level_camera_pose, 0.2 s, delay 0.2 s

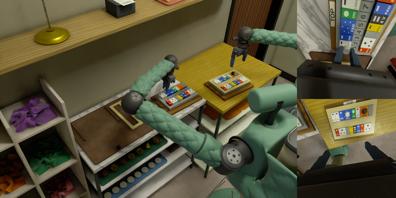R 594 1025 1516, 0 100 0, 81 0 58, 110. L 115 1177 1431, -12 99 -8, 51 -1 -86, 21. Base. Camera 2130, 0 67 75, 100 0 0
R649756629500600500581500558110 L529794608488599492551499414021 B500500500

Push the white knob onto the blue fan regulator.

L539799617488599492551500414000
